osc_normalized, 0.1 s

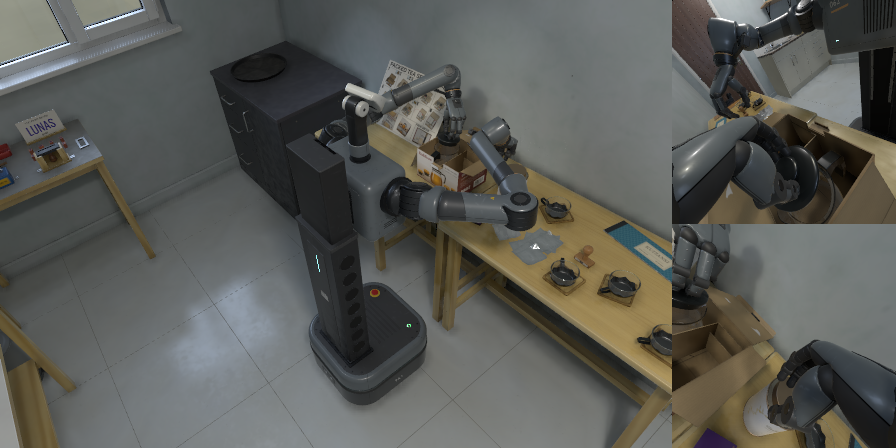R 565 -149 954, 0 0 -100, 97 22 0, 35, tips 17 21 124, 26 73 125, 6 73 125, -13 40 67. L 579 116 940, -20 1 -98, 34 94 -6, 35, tips 17 -22 124, 26 -72 125, 6 -74 125, -14 -43 57. Base. Camera -653 -1007 2055, 36 63 -69, 80 -58 -11

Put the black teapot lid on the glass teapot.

[0.000, 0.000, 0.000, 0.000, 0.000, 0.000, 0.26, 0.000, 0.000, 0.000, 0.000, 0.000, 0.000, 0.000, 0.000, 0.000, 0.000, 0.000, 0.000, -0.003, 0.018, 0.004, 0.000, 0.000, 0.000, 0.59, 0.000, 0.000, 0.000, 0.000, 0.000, 0.000, 0.000, 0.000, 0.000, 0.000, 0.000, 0.000, 0.000, 0.000, 0.000]
